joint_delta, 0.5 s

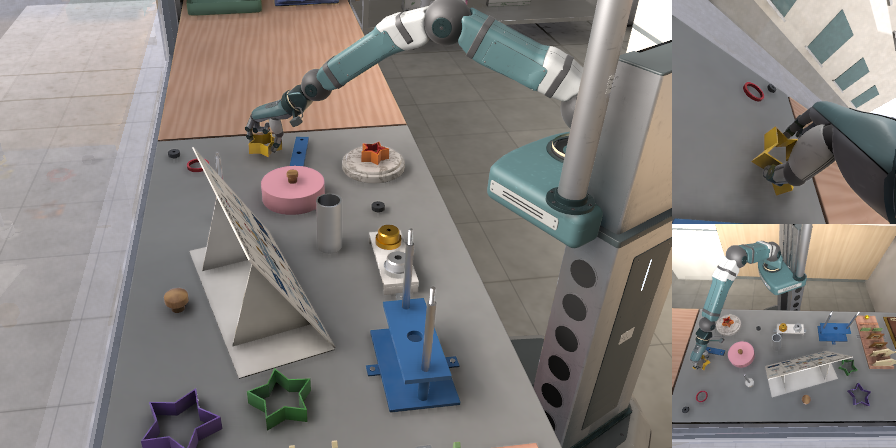R joints -34 60 69 3 -2, 691 436 42, 18 9 -98, 80 57 20, 30, tips 15 15 124, 15 77 125, 6 44 66. Torso joints 590. Base. Camera -717 1144 873, 68 -45 -57, -56 -83 -1

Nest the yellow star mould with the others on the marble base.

R512314819307502485t500505499i501495499m500500500 B500500500
